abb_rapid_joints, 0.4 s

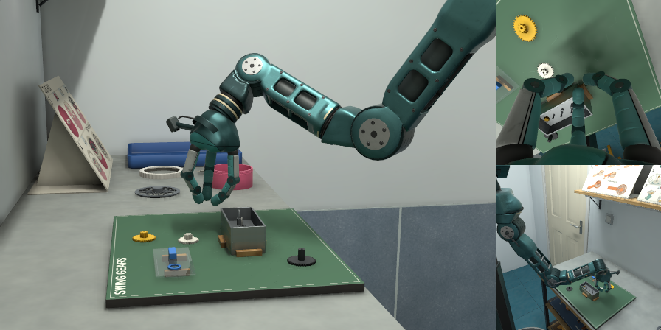R joints 4 27 90 38 -89 121, 579 34 85, 13 2 -99, -48 -87 -9, 17, tips 0 -17 153, 14 8 153, -14 8 153. Torso joints 676. Base. Camera 8 1067 373, 42 -89 -19, -90 -43 0
MoveAbsJ [4.4,26.9,89.9,37.6,-89.4,121.4], vmax, fine, tool0;
g_MoveTo 16.7;
Set_thumb [0.0,-16.8,152.6];
Set_index [14.4,8.3,152.6];
Set_middle [-14.3,8.3,152.6];
Set_torso [675.6];
Set_base [0.0,0.0,0.0];

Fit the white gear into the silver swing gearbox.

MoveAbsJ [-1.0,14.4,102.0,39.5,-73.8,117.5], vmax, fine, tool0;
g_MoveTo 17.3;
Set_thumb [0.0,-17.2,152.5];
Set_index [14.6,8.4,152.6];
Set_middle [-14.6,8.4,152.6];
Set_base [-0.1,0.0,0.0];
